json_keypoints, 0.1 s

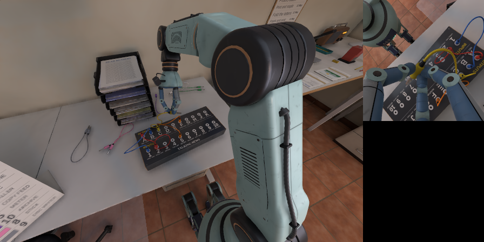R 395 108 1025, -51 20 -84, 84 31 -44, 6, tips 0 -23 146, 4 1 147, -6 1 147. Base. Camera 53 184 1393, 58 -21 -79, -34 -94 0
{"arm": {"points": [456.5, 84.1, 1126.1, 384.5, 103.5, 1031.2, 406.5, 111.6, 1019.8], "thumb": [0.0, -22.7, 145.6], "index": [4.3, 1.0, 146.9], "middle": [-6.0, 0.6, 146.8]}, "base": [0.0, 0.0, 0.000]}

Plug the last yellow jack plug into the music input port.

{"arm": {"points": [464.9, 104.7, 1096.7, 378.1, 134.3, 1017.2, 405.9, 153.8, 1002.6], "thumb": [0.0, -7.7, 138.6], "index": [-18.7, -10.9, 128.9], "middle": [17.9, -10.3, 129.8]}, "base": [0.0, 0.1, 0.000]}
